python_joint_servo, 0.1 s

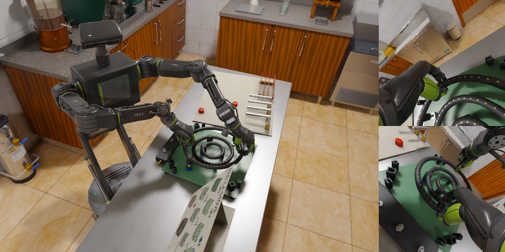R joints 103 5 -101 87 77 -53 46, 490 140 999, 0 0 -100, 72 70 0, 13, tips 15 34 124, 23 62 125, 6 61 126, -10 43 56, -22 42 51. L joints 105 28 -119 54 79 -63 69, 697 317 998, 0 0 -100, -80 -59 0, 11, tips 15 -32 124, 24 -58 125, 6 -58 125, -10 -43 56, -22 -41 51. Torso joints 410. Base. Camera 1250 -475 1948, -58 49 -65, 62 78 3
right.servo_j([1.794, 0.091, -1.755, 1.524, 1.343, -0.924, 0.809])
right.gripper.move(0.013)
right.move_thumb(0.015, 0.034, 0.124)
right.move_index(0.023, 0.062, 0.125)
right.move_middle(0.006, 0.061, 0.126)
right.move_ring(-0.010, 0.043, 0.056)
right.move_little(-0.022, 0.042, 0.051)
left.servo_j([1.836, 0.483, -2.082, 0.944, 1.379, -1.105, 1.199])
left.gripper.move(0.011)
left.move_thumb(0.015, -0.032, 0.124)
left.move_index(0.024, -0.058, 0.125)
left.move_middle(0.006, -0.058, 0.125)
left.move_ring(-0.010, -0.043, 0.056)
left.move_little(-0.022, -0.041, 0.051)
torso.move(0.410)
base.move(0.000, 0.000, 0.000)

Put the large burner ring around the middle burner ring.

right.servo_j([1.787, 0.104, -1.747, 1.530, 1.351, -0.916, 0.805])
right.gripper.move(0.000)
right.move_thumb(0.016, 0.055, 0.117)
right.move_index(0.022, 0.050, 0.121)
right.move_middle(0.005, 0.050, 0.121)
right.move_little(-0.021, 0.041, 0.051)
left.servo_j([1.834, 0.464, -2.082, 0.920, 1.382, -1.120, 1.182])
left.gripper.move(0.000)
left.move_thumb(0.016, -0.052, 0.117)
left.move_index(0.022, -0.048, 0.122)
left.move_middle(0.005, -0.050, 0.120)
